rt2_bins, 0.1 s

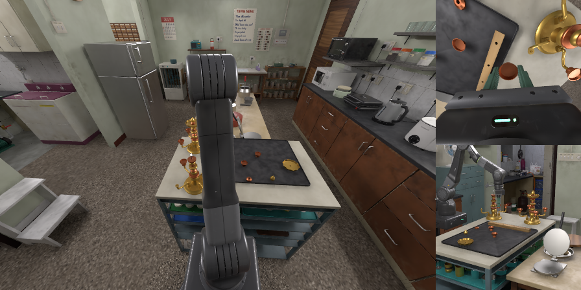R 540 53 153, 0 0 -100, -51 86 0, 40. Base. Camera -82 7 679, 79 6 -61, 7 -100 0

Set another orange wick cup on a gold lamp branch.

0 117 138 131 128 128 128 254 128 128 128
